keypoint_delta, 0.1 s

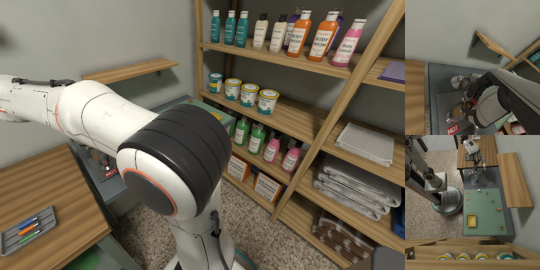R -414 403 473, 0 100 9, 0 -9 100, 32, tips 21 40 176, 34 93 178, 9 94 178, -14 57 94, -31 56 85. Base. Head -51 39. Camera 1429, 0 63 78, 100 0 0

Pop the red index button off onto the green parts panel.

R500504499500500504500501495t499500500i500500500m500499499r500500500l500500500 B500500500
